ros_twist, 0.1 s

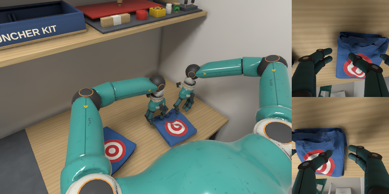R 498 -251 69, -2 9 -100, 19 -98 -9, 40, tips 0 -29 145, 12 28 147, -12 28 146. L 472 -92 73, 3 -9 -100, 19 -98 10, 40, tips 0 29 145, 12 -28 147, -12 -28 146. Base. Camera -79 192 738, 71 -28 -65, -34 -94 3

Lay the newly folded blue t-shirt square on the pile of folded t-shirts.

right_twist: {linear: {x: 0.000, y: -0.001, z: -0.020}, angular: {x: 0.00, y: 0.00, z: 0.00}}
right_gripper: {position: 0.040}
right_thumb: {thumb_x: 0.000, thumb_y: 0.000, thumb_z: 0.000}
right_index: {index_x: 0.000, index_y: 0.000, index_z: 0.000}
right_middle: {middle_x: 0.000, middle_y: 0.000, middle_z: 0.000}
left_twist: {linear: {x: -0.001, y: -0.001, z: -0.020}, angular: {x: 0.00, y: 0.00, z: 0.00}}
left_gripper: {position: 0.040}
left_thumb: {thumb_x: 0.000, thumb_y: 0.000, thumb_z: 0.000}
left_index: {index_x: 0.000, index_y: 0.000, index_z: 0.000}
left_middle: {middle_x: 0.000, middle_y: 0.000, middle_z: 0.000}
cmd_vel: {linear: {x: 0.000, y: 0.000}, angular: {z: 0.00}}
